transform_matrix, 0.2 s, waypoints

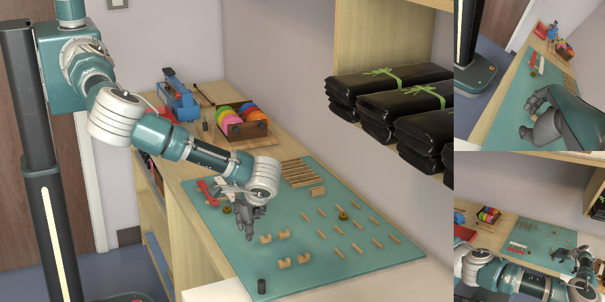R 339 -489 83, 0 1 -100, 13 99 1, 28, tips 15 25 124, 23 68 125, 7 68 126, -10 40 66, -21 39 59. Base. Camera -57 -1569 833, 28 86 -43, 94 -33 -4
matrix: -0.991 0.132 -0.002 0.339 0.132 0.991 0.014 -0.489 0.003 0.013 -1.000 0.083; gripper: 0.028; thumb: 0.015 0.025 0.124; index: 0.023 0.068 0.125; middle: 0.007 0.068 0.126; ring: -0.010 0.040 0.066; little: -0.021 0.039 0.059
base: 0.000 0.000 0.000

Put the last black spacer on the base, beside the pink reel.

matrix: -0.985 0.171 0.000 0.330 0.171 0.985 0.007 -0.541 0.002 0.007 -1.000 0.080; thumb: 0.015 0.025 0.125; middle: 0.006 0.069 0.126; little: -0.022 0.039 0.059
